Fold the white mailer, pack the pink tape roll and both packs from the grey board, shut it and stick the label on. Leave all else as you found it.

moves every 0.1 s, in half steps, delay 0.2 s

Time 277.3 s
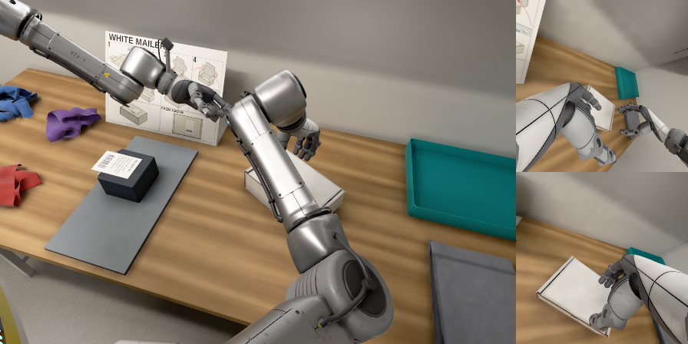C549 R523639383488599488570517569062t512512634i525590635m507590636r489590631e528601284 L482625405565508424443439445056t510499634i516399636m507453580r489457571e360561411

R499460497e497460505 L499460497e508462502
R499464497e496462502 L500464496e508466502
R500474496e495468501 L500474496e509476500
R500488496e496482502
hold
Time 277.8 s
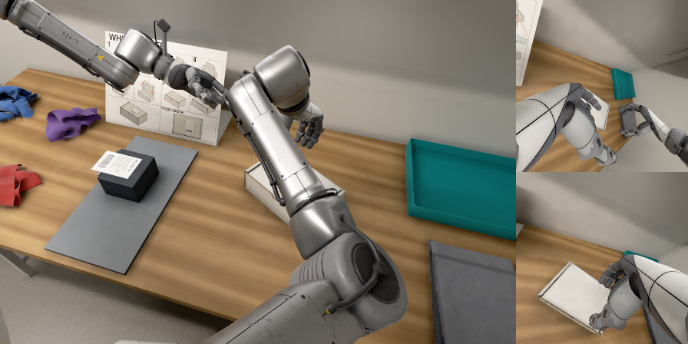C549 R523628383488599488570517569062t512512634i525590635m507590636r489590631e528590284 L482614405565508424443439445056t510499634i516399636m507453580r489457571e360551412

hold
hold
hold
R514516487515500506500t500498500i500502500m500501500r500502500 L481498496515504502500t500499500
R530536480527498513500t499495499i500505500m500504499r500505500 L464502495531508502500t501496500i500504500
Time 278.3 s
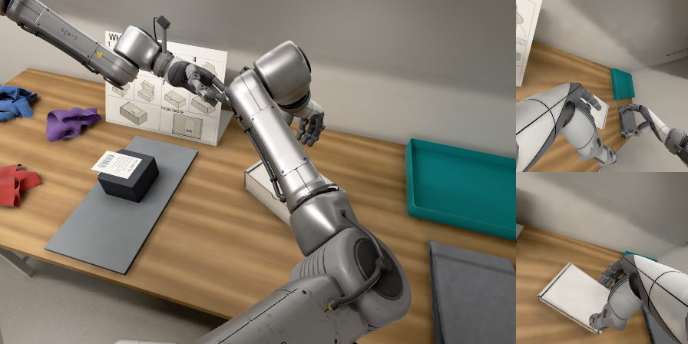C549 R524627383488599488570517569062t512512634i525590635m507590636r489590631e528588284 L483613406565508424443439445056t510499634i516399636m507453580r489457571e361550412

R536546477532498516500t499492499i500508500m500508499r500508500 L459504495536508502500t501493500i500508500
R538546478534498517500t498490500i500510500m500510500r500510500 L459504495536508502500t501490500i500510500
R535546479534498517500t498489500i500510500m500511500r500511500 L459508495536510502500t502489500i500510500
R535548479534498517500t499492500i500508500m500508500r500509500 L458508497535510499500t502489500i500510500
R535550479534498517500i500505500 L458506497535510499500t502490500i500510500
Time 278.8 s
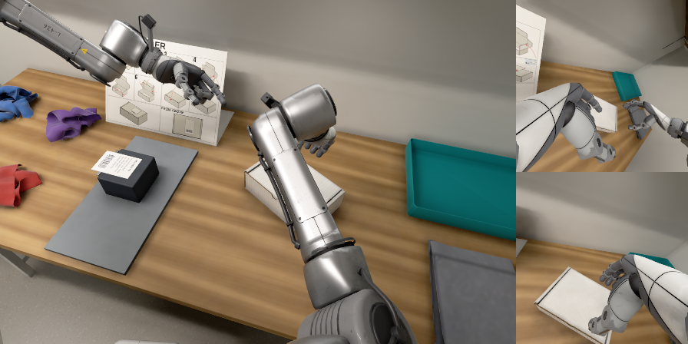C549 R530636381477597509568509573078t511504633i525598635m507598635r489599632e530599268 L474615405560528425441453435045t512492634i516407636m507453580r489457571e353547410

R535550479534498517500t500498500 L459506495536510502500t501491500i500511500
R535548479534498517500 L460506493536510502500t501493500i500511500
R537550480534500517500 L458508492534510501500t501493500i500506500
R537548480534500517500 L457508494534510501500t499502500
R533546482531500515500 L456508496535512499500t500492498i501513497m500500499r500500499
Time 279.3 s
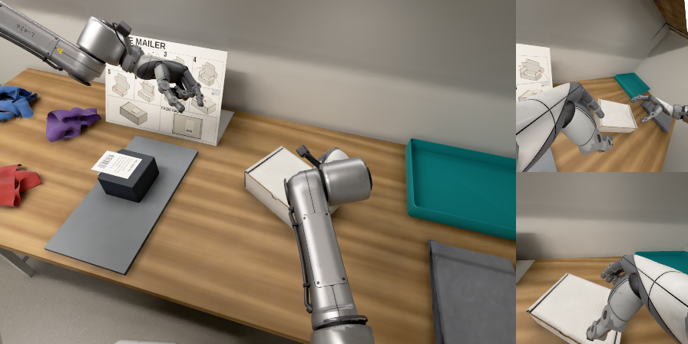C549 R539649377462585536565497576095t510495633i525607635m507606635r489607632e528611251 L462619405553553434435476428022t514477634i516424636m507453580r489457571e342547405

R521528487520500509500 L453512494532514495500t500499500i500502500m499500500r500499500
R508508493 L448514494530514492500t501497500m500500501r500500501
L443516495529516489500t500496499i501503499m500499500r500501500
L441518494529518486500t501483495i502517494m500500497r500500497
L441518494529520486500t500500501i499497500m499500500r500499500
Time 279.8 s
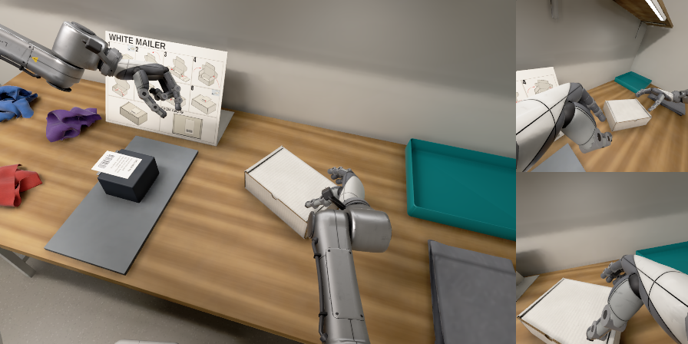C549 R546658375453571552565488575095t510495634i525607635m507606635r489607632e527613245 L450623405548571449427500432014t515472634i517430635m507453580r489456571e328551398

L443518495528520488500m500500501r500500501
L443518495528518488500m500500502
L441520494529518486500
L441524494527518485500
L441528494526518483500
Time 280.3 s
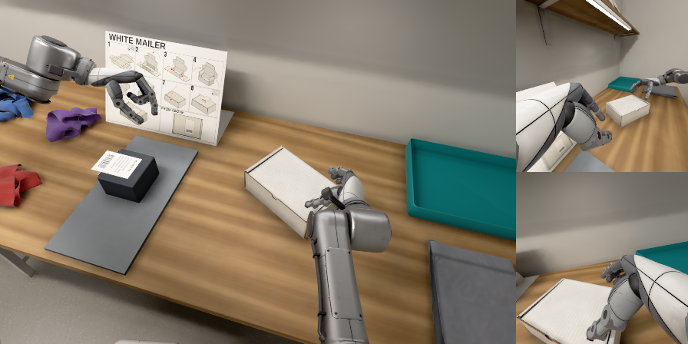C549 R545658375453571552565488575095t510495634i525607635m507606635r489607632e527613245 L434628405548579462417526450012t515470634i516429635m507453580r489457571e314562386

L438534495524520479500
L438540495522520478500
L438544495520518477500
L439544498519518474500
L439544498519518474500
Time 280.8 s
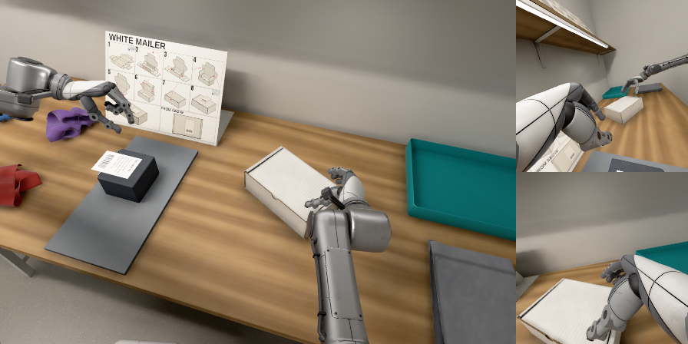C549 R545658375453572552565488575095t510495634i525607635m507606635r489607632e527613245 L417637405556578473417550474014t515471634i516429635m507453581r489457571e304575371

L438548495520518477500
L436552496520520477500
L433556496520520477500
L435558497519516479500
L439554498515514481500
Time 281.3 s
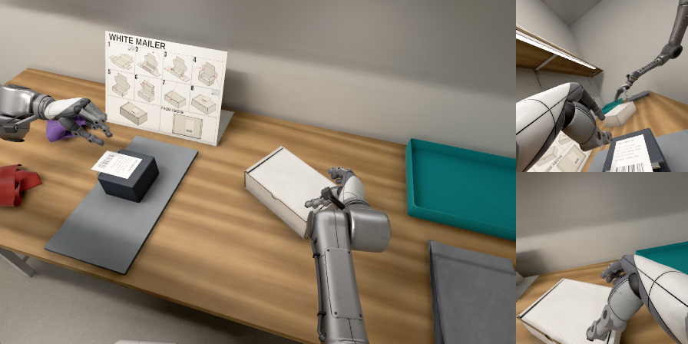C549 R545658375453572552565488575095t510495634i525607635m507606635r489607632e527613245 L400649406569569478429570500014t515471634i516429635m507453581r489457571e304590362

L459538495510510487500
L481520496506506494500
R500498496 L495506497
L499500497500502500500
hold
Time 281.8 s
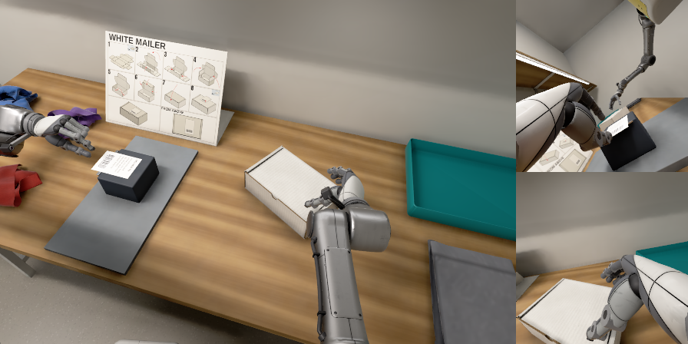C549 R545658375453572552565488575095t510495634i525607635m507606635r489607632e527613245 L387661406576561479441579516014t515471634i516429635m507453581r489457571e310600361

hold
hold
hold
L520514493
L536528489
L537528487
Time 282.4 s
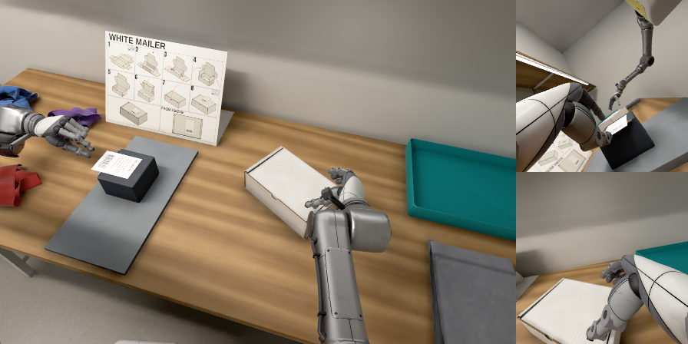C549 R545658375453572552565488575095t510495634i525607635m507606635r489607632e527613245 L387661406576561478441579517014t515471634i516429635m507453581r489457571e310600361

L527520490
L514510492
hold
hold
Lt500497500i500501500
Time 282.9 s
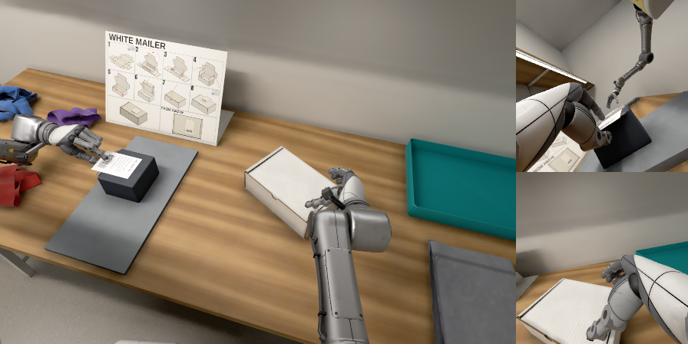C549 R546658375453572552565488575095t510495634i525607635m507606635r489607632e527613245 L394668404576561478441579517014t515471634i516429635m507453581r489457571e315605361

Lt501494500i500504500
Lt501494500
Lt501495500i500504500
Lt501495500i501504500
Lt501496500i501504500
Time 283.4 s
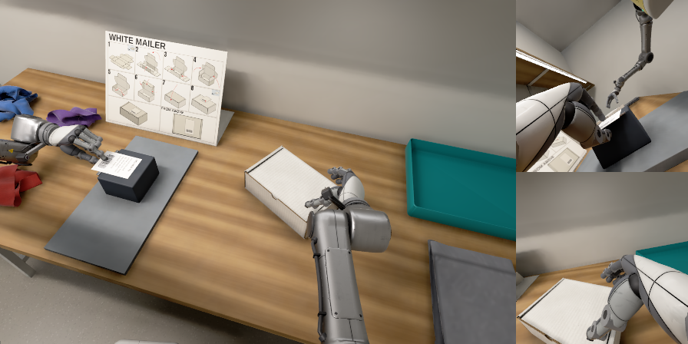C549 R545658375453572552565488575095t510495634i525607635m507606635r489607632e527613245 L394668403576561478441579517007t516466634i516432635m507453580r489457571e315605361

Lt501496500i501504500
Lt501496500i500504500
Lt501496500i500504500
Lt501496500i500504500
L501498498t501494498i501506498
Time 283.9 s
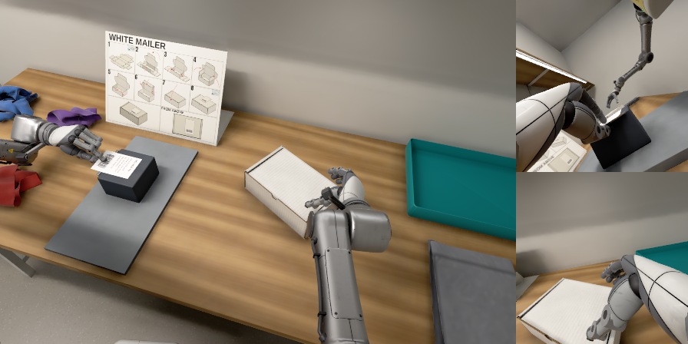C549 R545658375453572552565488575095t510495634i525607635m507606635r489607632e527613245 L394668403576561478441579517000t517459634i518438635m507453580r489457571e315605361

Lt502479491i503520491m500500497r500499497
Lt504467483i507533482r500500497
Lt504466481i508537478m500500496r500500497
L497500498t504468482m500500497r500500497
L486492501t504469482m500500497r500500497
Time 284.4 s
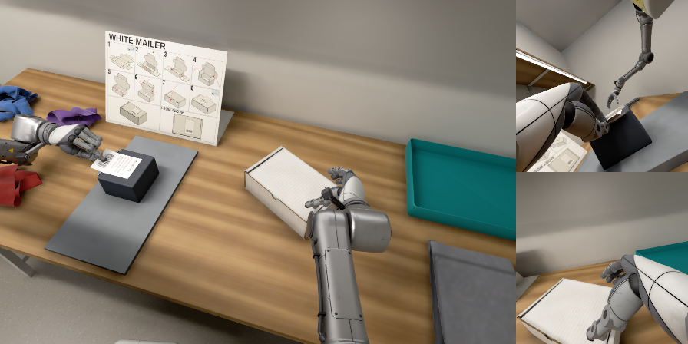C549 R545658375453572552565488575095t510495634i525607635m507606635r489607632e527613245 L394667404576561478441579517000t518453633i517440635m507453578r489456569e315605361

L472482505t503469483m500500497r500500497
L464466507t503470483m500500497r500499497
L473454503t503470483m500500497r500499497
L488438500t503471484m500500497r500499497
L497426498t503471484m500500497e468460496
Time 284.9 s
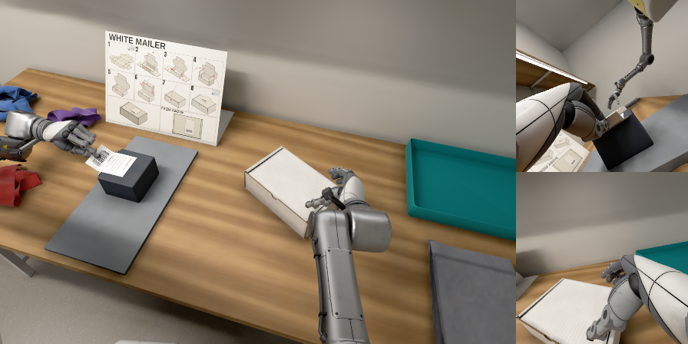C549 R545658375453572552565488575095t510495634i525607635m507606635r489607632e527614245 L390663405576561478441579517000t518451632i518441634m507452573r489456564e312602361

L499426497t503471484m500500497r500499498
L499432497t503471484m500499497
L499452497t502471484r500498499
L499476497t502471484
L501490498t502471484
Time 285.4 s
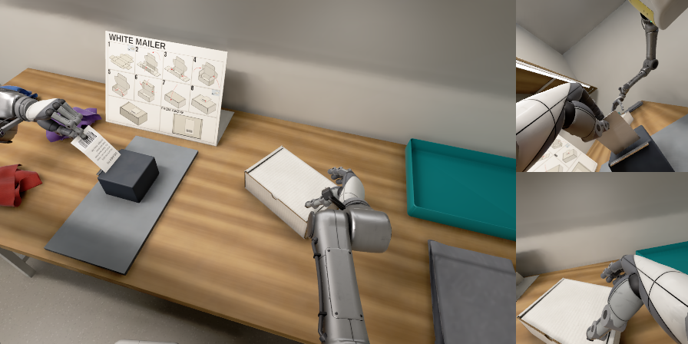C549 R546658375453571552565488575095t510495634i525607635m507606635r489607632e527613245 L388645405576562478441579517000t518451632i518441634m507452569r489454561e303590360

Lt502471484
L499498497t502471484
Lt502471484
Lt502471484
Lt502471484
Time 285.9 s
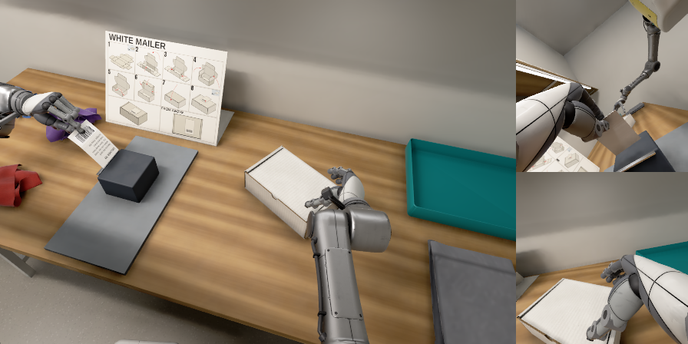C549 R545658375453572552565488575095t510495634i525607635m507606635r489607632e527613245 L388642405576561478441579517000t518451632i518441634m507451568r489453560e302588360

L525494493502496504500t502471484
L565490487507488511500t502471484
L594486480512484516500t502471484
L604482479513482517500t502471484i508535478
L605484482513480517500t502471484
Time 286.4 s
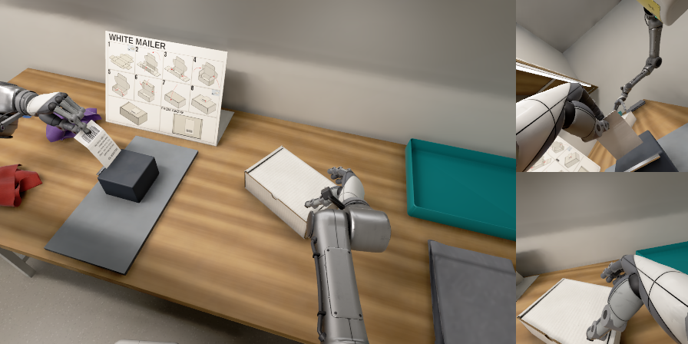C549 R545658375453572552565488575095t510495634i525607635m507606635r489607632e527613245 L395642405574565482437576516000t518451632i518441634m507451568r489453560e301588359

L603484481512480516500t502471484
L603486481512480516500t502471484
L603490481511480513500t502471484
L603494481509480512500t502472484
L603496481508480509500t502472484
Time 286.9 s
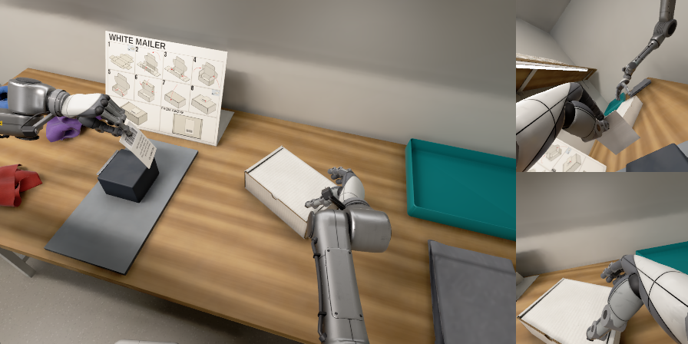C549 R545658375453572552565488575095t510495634i525607635m507606635r489607632e527613245 L423640401564577502423563511000t518451632i518442634m507451568r489453560e304590362

L603494481507480508500t502472484
L605494482505480507500t502472484
L604494483504480505500t501472484
L603494481505480503500t501472485
L601494480504478500500t501472485
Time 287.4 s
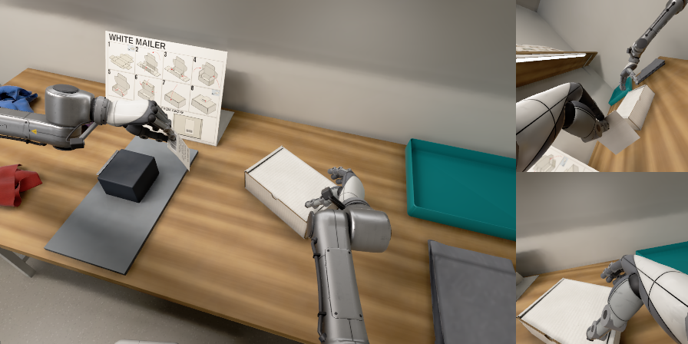C549 R545658375454572552565488575095t510495634i525607635m507606635r489607632e527613245 L451640397554582517417555500000t518451632i518442634m507451568r489453560e320596375

L601496480502478497500t501472485e605562514
L603496481501478494500t501472485
L605496482503478490500t501472485
L603498481504478489500t501472485
L601498480502478488500t501472485e616572446
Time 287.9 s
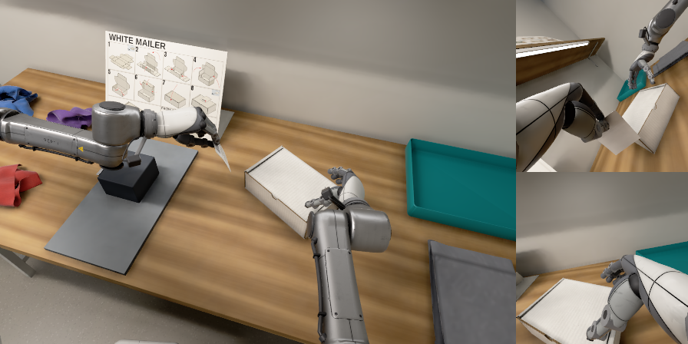C549 R545658375453572552565488575095t510495634i525607635m507606635r489607632e527614245 L479640394550581529419556484000t518451632i518442634m507451568r489453560e346611380

L602502482503478486500t501472485i508535478e619564437
L602508482504476484500t501472485e619560420
R498510499 L600514481505476482500t501472485e619552412
R498530499 L600516481505476480500t501472485e618538413
R499540497 L598518482506478478500t501472485e615516432
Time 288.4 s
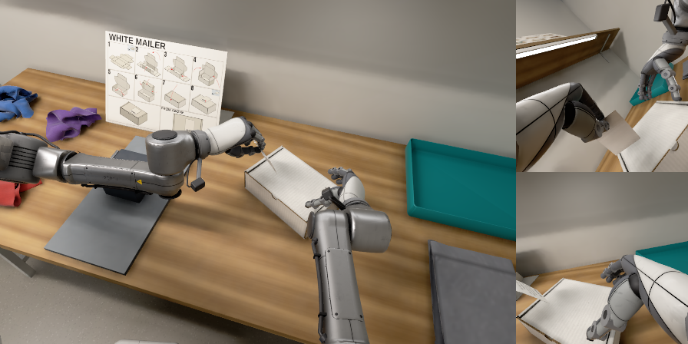C549 R546658375453572552566488575095t510495634i525607635m507606635r489607632e527613245 L507641390552574542431566470000t518451632i518442634m507451568r489453560e377631365

R500532500 L592518481506480481500t501472485e605490473
R497520501 L571512485504486484500t501472485e585480496
R496510500500500500500 L539504492503492490500t501472485
L515502497502496497500t501472485
R496508500r498499500 Lt501472485
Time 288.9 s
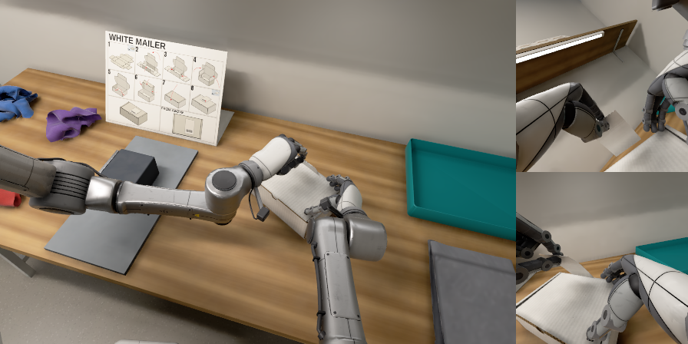C549 R546666375453571553565488575095t510495633i525607635m507606635r490607631e526614247 L533645387555563556450578462000t518451632i518442634m507451568r489453560e404633351

Lt501472485i508536477
Lt501472485
Rr497499500 Lt501472485
L498498499t501472485
Lt500472485
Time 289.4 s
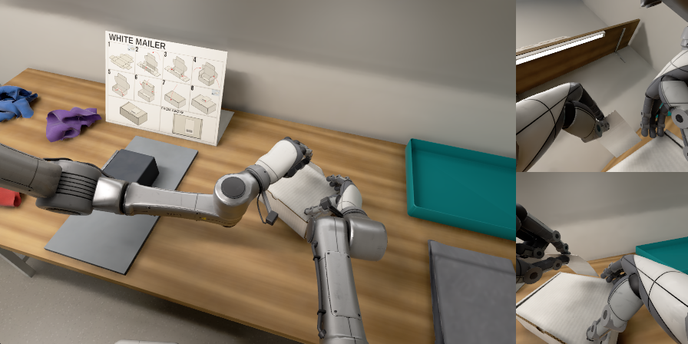C549 R546666375453571552565488575095t510495633i525607635m507606635r490608631e526613248 L535645386555561557452579461000t518451632i518442634m507451568r489453560e408633351

Rr497498501 L496500502t500472485
Lt500472485
Lt500472485
Rt500501501r497498501 Lt500472485
Rr496498501 Lt500472485
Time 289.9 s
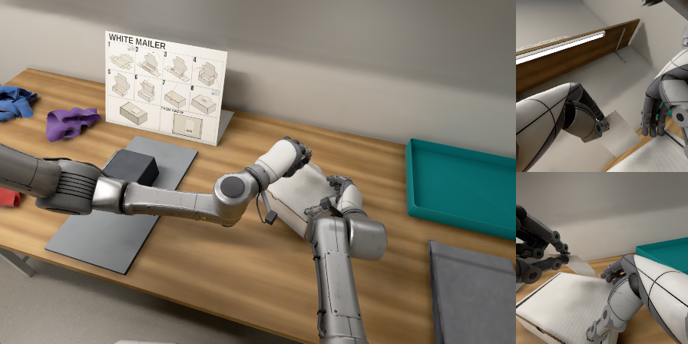C549 R546666375453571552565488575095t510495633i525607635m507606635r490608631e526613248 L534645387555561557452579461000t518452632i518442634m507451568r489453560e407633351

L500500500t500472485
L498512499t500472485
L498522499t500472486
L497524501t500472486
Rt500501499 L497522501t500472485
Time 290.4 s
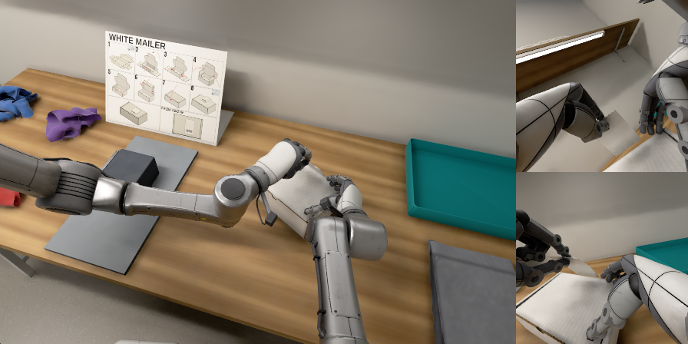C549 R546666375453571552565488575095t510496634i525607635m507606635r489607631e527613248 L534647386554561557452579461000t518452632i518442634m507451568r489453560e407633351

L491522492t500472485
L484526484t500472485
L479530481t500472485
L480532482t500472485
L483534486t500472485
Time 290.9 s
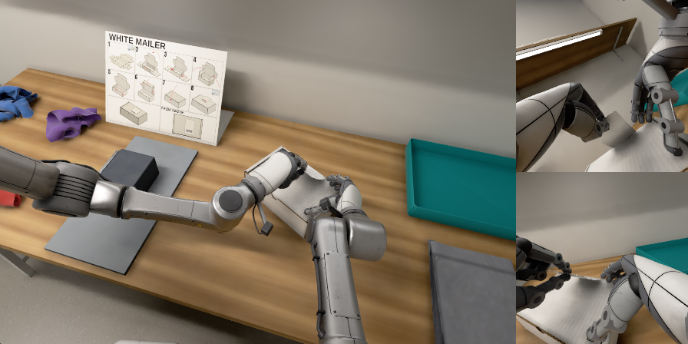C549 R546666375453571552565487575095t510495633i525607635m507606635r489608631e526614248 L532654384555561557452579461000t518452632i518442634m507451568r489453560e406633350

Rr496498501 L485538487t500472485
Rt500502501 L488540489t500472485
L491534492497500501500t499479490i506528484
L494516499489498512500t500493497i502510496
Rr496498500 L495496504479498520500t500501500i500499500
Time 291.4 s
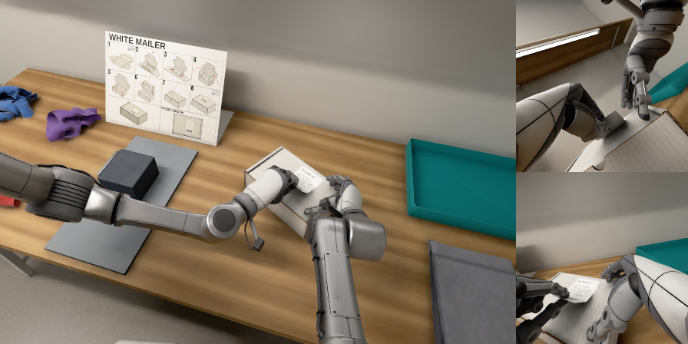C549 R546666375454571553565487575095t510495633i525607635m507606635r489608632e526614248 L528664380554561557452579461000t518452632i518442634m507451568r489453560e403635348

L499486506474498525500e505504487
L504490509476498526500e517494503
L505494507477500519500e519492506
L501496505479500513500t500502500i500499500e514490515
L501494505481500510500t499509501i499494500m500500502r500501502e514488529
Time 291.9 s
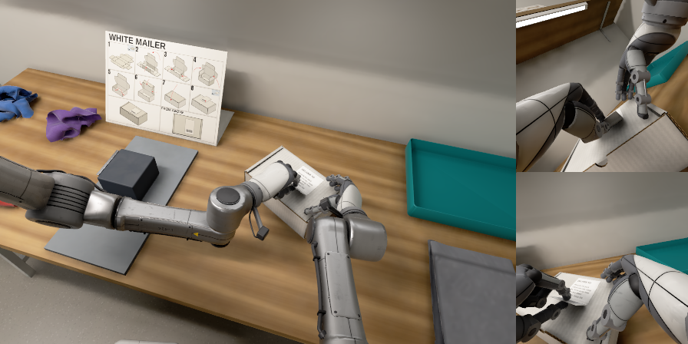C549 R546666375453571552565488575095t510495634i525607635m507606635r489608631e526613248 L528665381541580544440560447000t518453632i518440635m507451568r489453560e404636345

Rr496497501 L502496508482498508500t499508501i499496500m500502504r500502504
L502498508482498508500t498511501i499495500m500502504r500502505e514484529
L502496508482500508500t497514501i499494501m500500502r500501505e513478542
L501498510482500508500t498514501m500500502r500501505
L501498510482500508500i499498501m500500502r500501505
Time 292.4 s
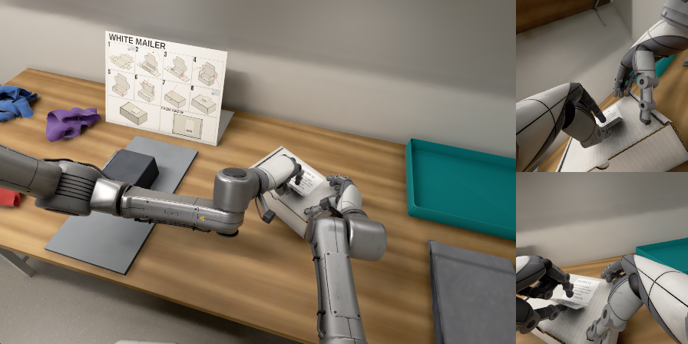C549 R546666375453571553565487575095t510495634i525607635m507606635r489607631e526614248 L529665381533590528435544438003t516463633i517434635m507453572r489455565e407633350

L500498509482502508500t499510500i500497500m500500502e513480533
L500498509482502508500m500500502e513472546
R497510498 L501500510482502508500t499504500m500500502r500500501e513476537
L501500510482502508500t499505500i500497500m500500502
L501498510482502508500i500496500m500500502
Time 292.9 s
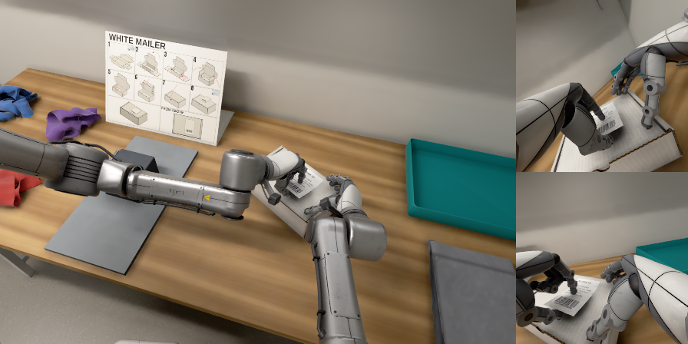C549 R546666375453571553565487575095t510495634i525607635m507606635r489607631e526614248 L530665382527596512432528432020t514477634i517428635m507453575r489456570e410628359

L501498510482502508500m500500502
Rt500502500 L501500510482504508500t500500501m500500502
L501502510481504510500t500501501i500497500m500500502
L503502511478504515500m500500502
L507502511474506517500t500502500i500497500
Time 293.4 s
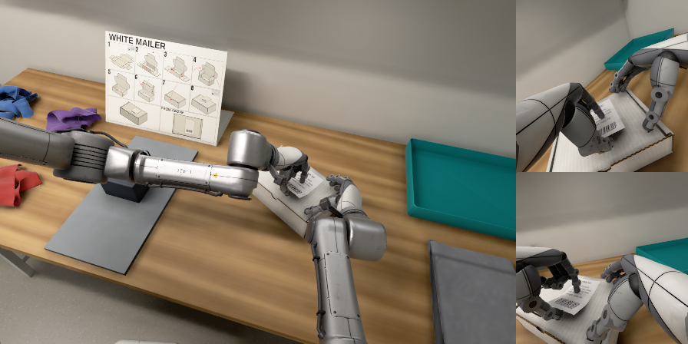C549 R546666375453571553565487575095t510495634i525607635m507606635r489607631e526614247 L531666383520598494429510430025t514479634i517424636m507453578r489456571e414624364

Rt500502501 L507502511475508520500
L503500506480506519500i500498500
L490500494489504512500t500501500i500496500
L474502481
L465504476t500501500i499498500
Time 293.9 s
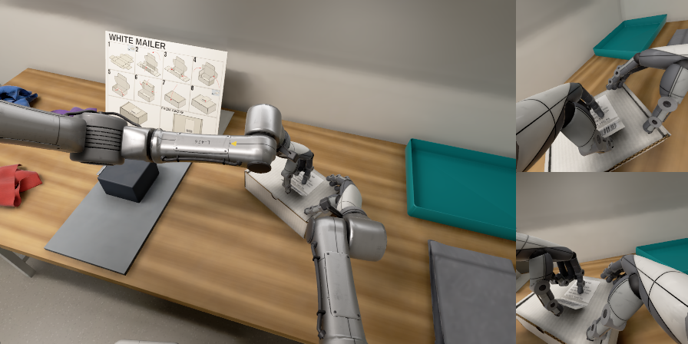C549 R546666375453571553565487575095t510495634i525607635m507606635r489607631e526614247 L532666384504596474426485434027t514480634i517421635m507453580r489456571e422616369

Rt500503500 L465504476t500499500e469516501
L467504477i499500500e472514500
L468504475t500499500i500501500e474514497
L468504475i500502500
L470502480
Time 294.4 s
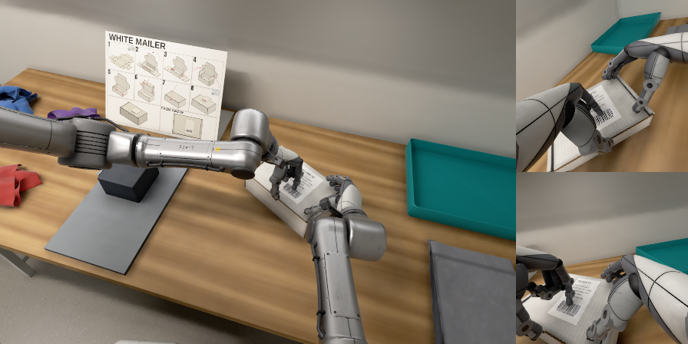C549 R546666375453571553565487575095t510495634i525607635m507606635r488608631e526614247 L523666378503596473426484435030t513481634i516416635m507453580r489456571e415620369

L474502508i500502500
L486500536
Rr497496501 L508500546
Rt500502501 L527500545
L538498542
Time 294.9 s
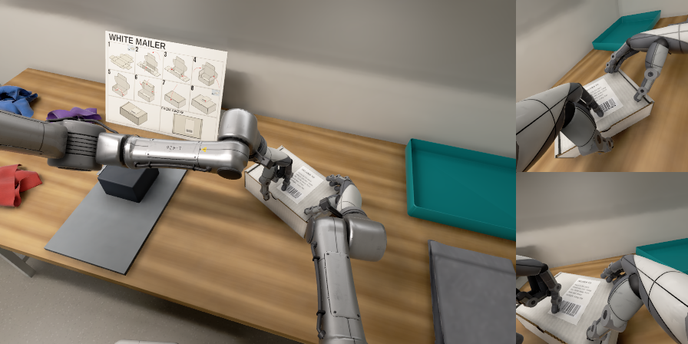C549 R546666375453571552565487575095t510496634i525607635m507606635r488608631e526614247 L518667379503596473426484435028t513481634i516420635m507453580r489456571e409622370

L540498539i500497501
L540498539i500496501
L541498537i500495501
Rr497496501 L542500524
Rt500502500 L540500507i499494501
